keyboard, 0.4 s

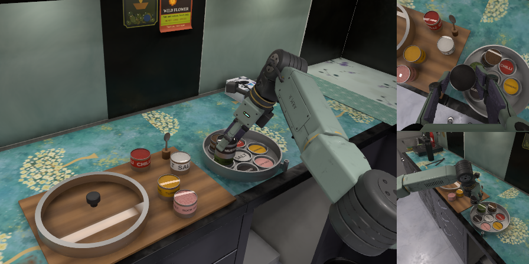R 112 482 774, -38 90 22, 50 0 86, 53. Camera 1440, 4 51 86, 100 -7 0

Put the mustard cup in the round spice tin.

> d60 f12 w16 x8
